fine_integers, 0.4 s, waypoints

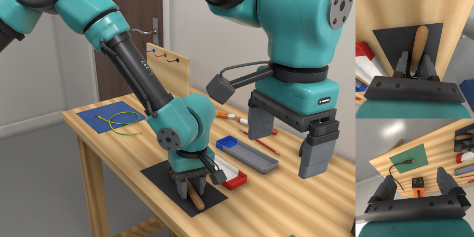R 589 -305 286, 0 0 -100, 0 100 0, 94. L 597 -24 16, 0 0 -100, -100 9 1, 32. Camera 279 -610 535, 39 80 -45, 90 -44 0
58891,-30455,28635,-5,31399,14,9400,59706,-2374,1619,21132,-23210,-69,3194

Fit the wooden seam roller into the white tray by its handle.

58887,-30462,28637,-5,31399,16,9400,59677,-2396,1609,21077,-23246,-41,0
